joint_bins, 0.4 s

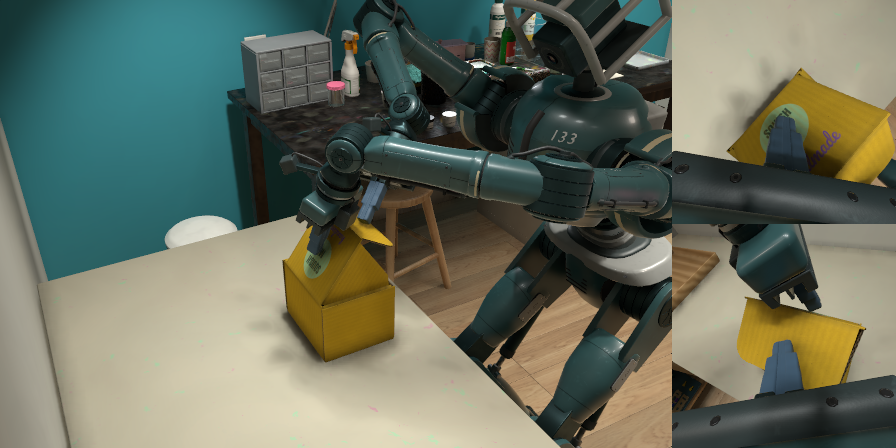R joints 134 29 -121 121 -117 40 80, 485 -9 207, 67 42 -61, 54 -84 1, 0. L joints 109 13 -100 64 -66 73 -11, 584 -5 180, 18 -32 -93, -87 -49 0, 0. Torso joints 255. Base. Camera 980 909 794, -37 -78 -50, -89 45 -3

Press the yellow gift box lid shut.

111 125 123 127 99 129 146 1 131 133 122 140 130 120 133 1 128 128 128 128
